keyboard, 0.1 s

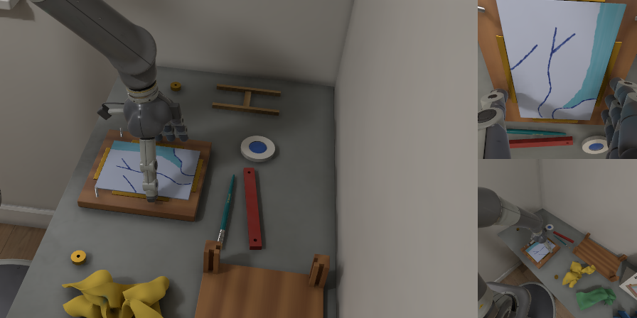R -116 853 870, 16 99 -2, 12 0 99, 152, tips 0 -93 176, 30 91 178, 0 90 178, -30 90 178. Base. Camera 905, 4 69 72, 100 -6 0

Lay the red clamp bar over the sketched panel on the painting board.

> r5
